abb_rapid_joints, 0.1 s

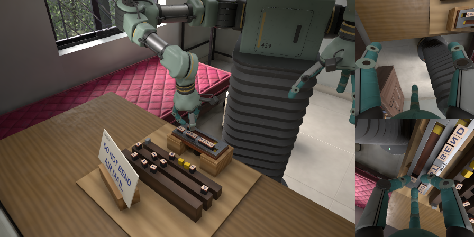R joints 100 54 -116 121 -108 86 -113, 371 -256 128, -18 7 -98, 85 -50 -19, 27, tips 0 -19 147, 20 11 147, -20 11 147. L joints 115 29 -97 102 -104 111 -54, 462 110 345, 0 0 -100, 0 -100 0, 142, tips 0 82 147, 71 -41 147, -71 -41 147. Torso joints 404. Base. Camera 1075 -83 659, -78 -24 -58, -30 95 0
T_ROB_R: MoveAbsJ [99.5,54.5,-116.4,120.8,-108.4,85.7,-112.5], vmax, fine, tool0;
T_ROB_R: g_MoveTo 26.9;
T_ROB_R: Set_thumb [0.0,-19.0,147.0];
T_ROB_R: Set_index [19.5,11.1,146.6];
T_ROB_R: Set_middle [-19.8,11.2,146.9];
T_ROB_L: MoveAbsJ [115.0,28.8,-96.7,101.9,-103.6,110.9,-53.8], vmax, fine, tool0;
T_ROB_L: g_MoveTo 142.1;
T_ROB_L: Set_thumb [0.0,82.0,146.6];
T_ROB_L: Set_index [71.1,-41.0,146.5];
T_ROB_L: Set_middle [-71.1,-41.0,146.5];
Set_torso [403.9];
Set_base [0.0,0.0,0.0];

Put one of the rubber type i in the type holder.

T_ROB_R: MoveAbsJ [98.3,54.0,-113.1,110.6,-106.1,85.6,-102.5], vmax, fine, tool0;
T_ROB_R: g_MoveTo 26.6;
T_ROB_R: Set_thumb [0.0,-19.1,147.0];
T_ROB_R: Set_index [19.6,11.3,146.6];
T_ROB_R: Set_middle [-19.9,11.4,146.9];
T_ROB_L: MoveAbsJ [115.0,28.8,-96.7,101.8,-103.6,110.9,-53.9], vmax, fine, tool0;
